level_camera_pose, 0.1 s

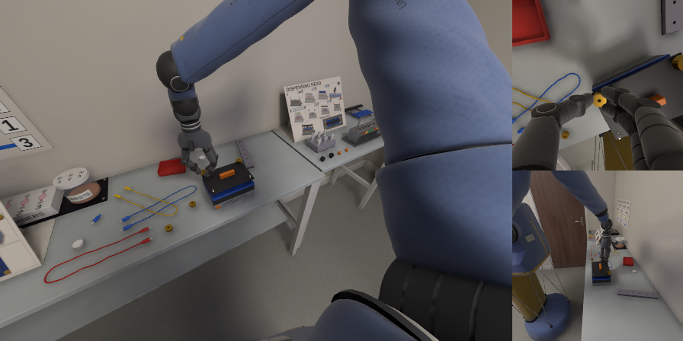R -204 472 536, 0 100 1, 100 0 0, 12, tips 0 -18 176, 15 15 177, -15 18 178. Base. Camera 591, 0 66 75, 100 0 0
R449618384500600501600500500012t500500500i500500500m500500500 B500500500

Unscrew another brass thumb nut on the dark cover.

R449618383500600501591500541000t500515494i500491497m500487495
